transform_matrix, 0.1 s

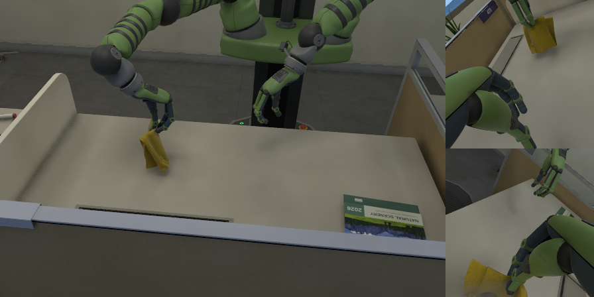R 745 -380 149, -1 0 -100, -24 97 1, 1, tips 15 24 147, 22 40 143, 6 39 143. L 643 -56 149, 0 0 -100, -66 75 0, 43, tips 15 -12 146, 23 -70 144, 6 -70 144. Camera 1658 -110 836, -77 -7 -63, -10 99 1
right matrix: -0.971 -0.239 -0.006 0.745 -0.239 0.971 0.004 -0.380 0.005 0.006 -1.000 0.149; gripper: 0.001; thumb: 0.015 0.024 0.147; index: 0.022 0.040 0.143; middle: 0.006 0.039 0.143
left matrix: -0.749 -0.663 -0.005 0.643 -0.663 0.749 -0.003 -0.056 0.005 0.001 -1.000 0.149; gripper: 0.043; thumb: 0.015 -0.012 0.146; index: 0.023 -0.070 0.144; middle: 0.006 -0.070 0.144

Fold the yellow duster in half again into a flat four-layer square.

right matrix: -0.971 -0.239 0.000 0.744 -0.239 0.971 -0.009 -0.371 0.002 -0.009 -1.000 0.141; gripper: 0.000; thumb: 0.016 0.055 0.144; index: 0.018 0.025 0.133; middle: 0.005 0.031 0.138
left thumb: 0.015 -0.012 0.147; middle: 0.006 -0.069 0.144
